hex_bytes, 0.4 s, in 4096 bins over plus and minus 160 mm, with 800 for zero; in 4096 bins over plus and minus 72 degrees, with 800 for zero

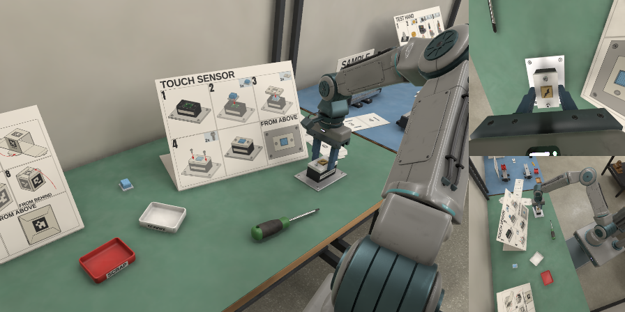R 261 582 883, 0 100 0, -63 0 77, 45. Base. Camera 636, 1 54 84, 100 -2 0

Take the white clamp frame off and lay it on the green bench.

8287FF70C800800800A5F800800800
